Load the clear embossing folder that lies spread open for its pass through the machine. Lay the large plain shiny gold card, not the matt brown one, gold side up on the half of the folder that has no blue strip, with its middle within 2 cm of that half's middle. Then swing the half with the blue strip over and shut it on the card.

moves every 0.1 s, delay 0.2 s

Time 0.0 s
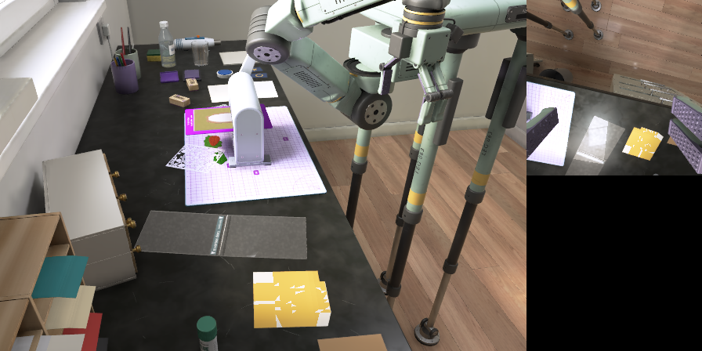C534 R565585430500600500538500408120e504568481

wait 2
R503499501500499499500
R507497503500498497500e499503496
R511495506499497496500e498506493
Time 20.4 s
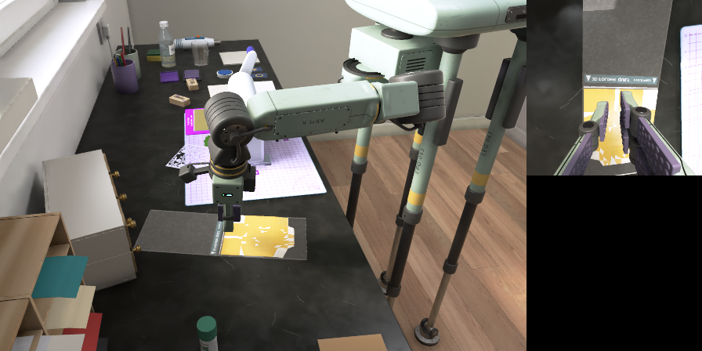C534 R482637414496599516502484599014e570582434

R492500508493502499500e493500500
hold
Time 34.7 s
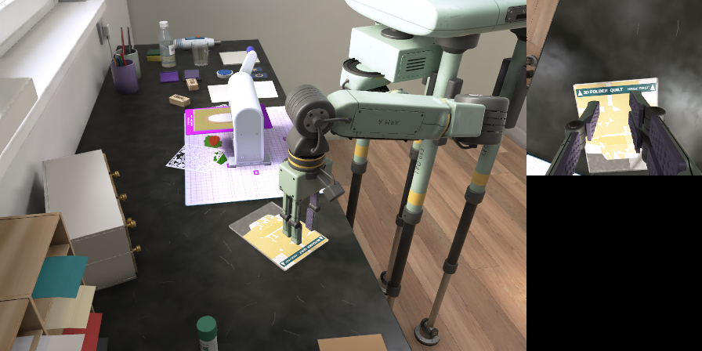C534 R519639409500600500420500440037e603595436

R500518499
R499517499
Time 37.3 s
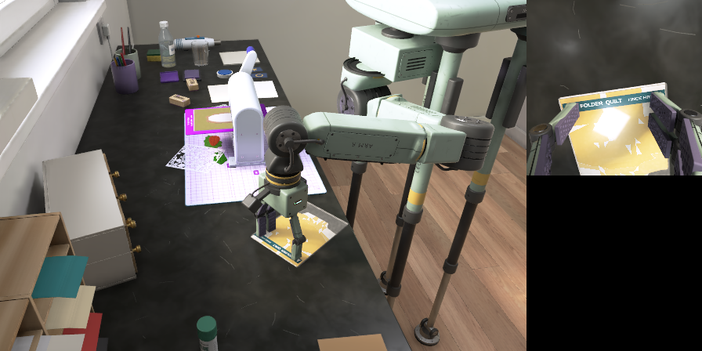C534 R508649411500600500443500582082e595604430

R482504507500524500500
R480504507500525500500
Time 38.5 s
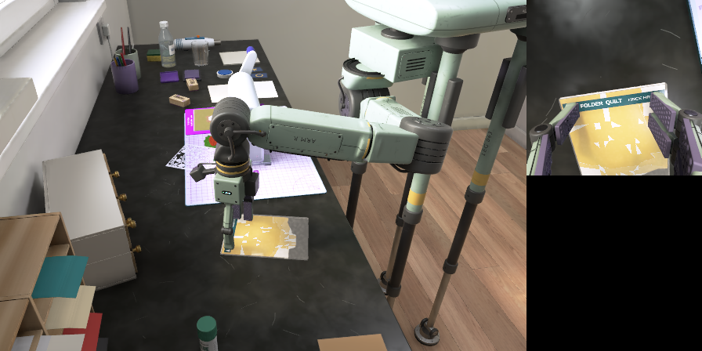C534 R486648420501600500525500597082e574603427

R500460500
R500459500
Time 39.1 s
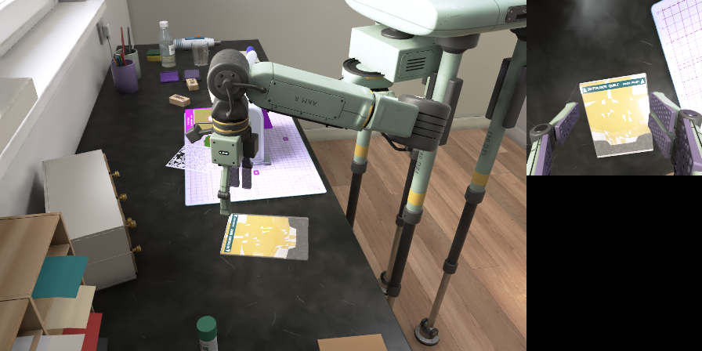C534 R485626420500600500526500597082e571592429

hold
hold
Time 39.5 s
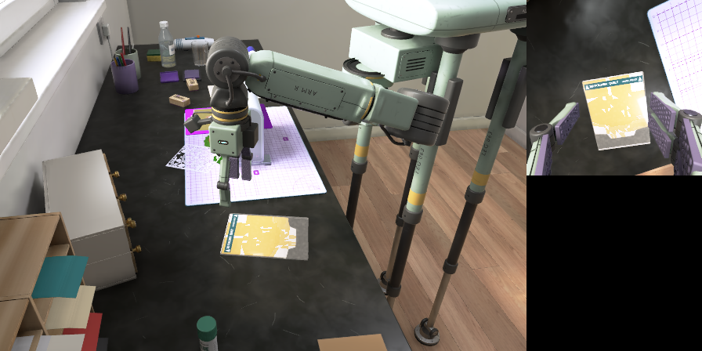C534 R485622420500600500526500597082e571590430

hold
hold
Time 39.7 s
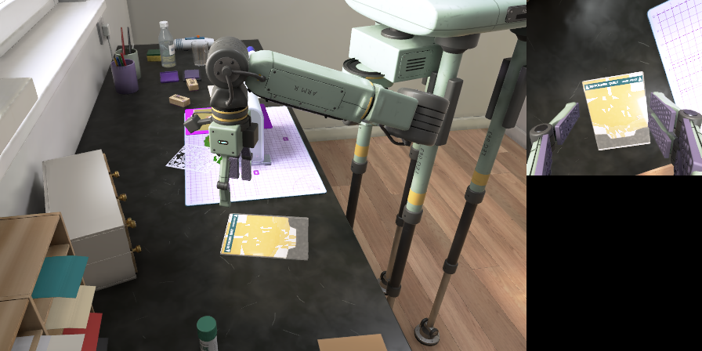C534 R485622420500600500526500597082e571590430

hold
hold
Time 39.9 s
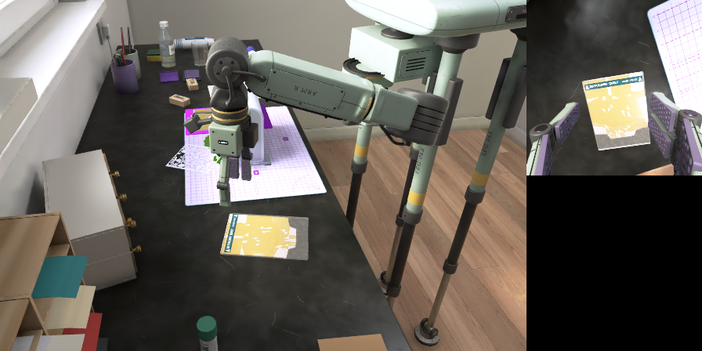C534 R485622420500600500526500597082e571590430

hold
hold
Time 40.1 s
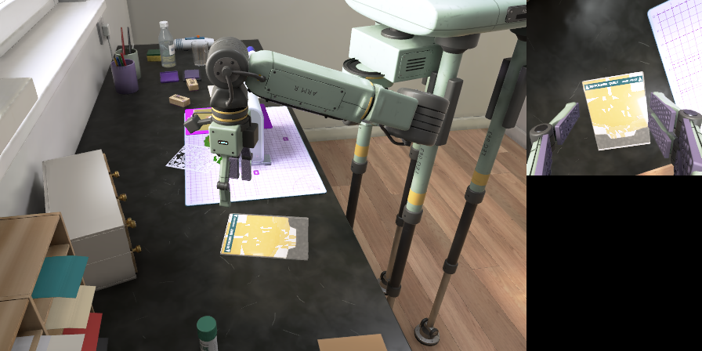C534 R485622420500600500526500597082e571590430

done
